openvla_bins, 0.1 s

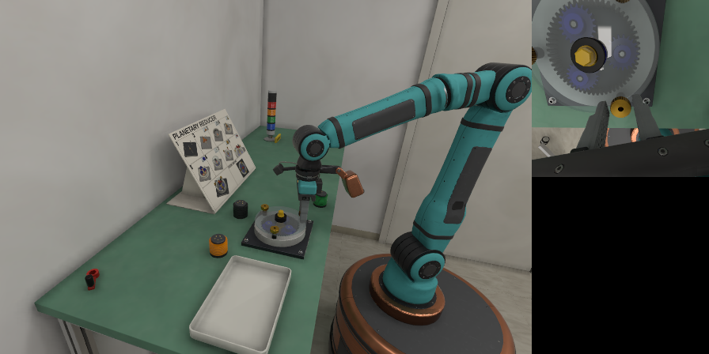R 113 109 877, -3 90 43, 5 -43 90, 32. Camera 537, 4 -90 -42

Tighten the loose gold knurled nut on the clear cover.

128 128 128 128 129 128 0
